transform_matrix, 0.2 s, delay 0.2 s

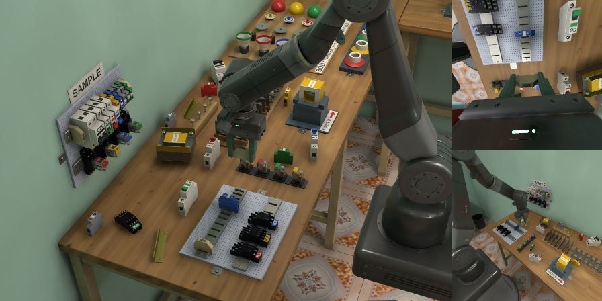R 495 -10 129, 1 0 -100, 100 0 1, 45. Base. Camera 62 1037 1058, 32 -71 -63, -92 -39 -3
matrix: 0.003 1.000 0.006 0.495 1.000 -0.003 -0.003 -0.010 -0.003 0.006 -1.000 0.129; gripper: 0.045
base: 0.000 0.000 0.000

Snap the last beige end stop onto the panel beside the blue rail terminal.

matrix: 0.017 1.000 0.003 0.497 1.000 -0.017 0.002 0.016 0.003 0.003 -1.000 0.059; gripper: 0.035
